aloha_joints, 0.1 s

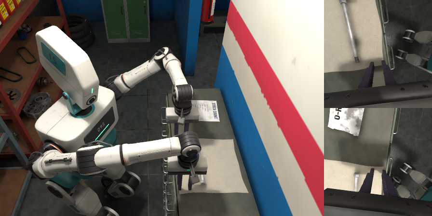R joints 126 0 -127 45 -40 94 -82, 562 -67 33, 0 1 -100, -90 -44 -1, 26. L joints 128 29 -105 87 -58 96 -8, 460 138 35, 1 -1 -100, -90 -45 -1, 26. Torso joints 229. Base. Camera 694 -540 914, -31 65 -70, 90 43 0
[2.236, 0.502, -1.839, 1.513, -1.007, 1.670, -0.147, 0.20, 2.203, 0.005, -2.223, 0.784, -0.692, 1.636, -1.433, 0.21, 0.229, 0.000, 0.000, 0.000]

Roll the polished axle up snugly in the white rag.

[2.229, 0.500, -1.841, 1.516, -1.008, 1.668, -0.145, 0.20, 2.201, -0.002, -2.225, 0.786, -0.695, 1.635, -1.424, 0.21, 0.229, 0.000, 0.000, 0.000]
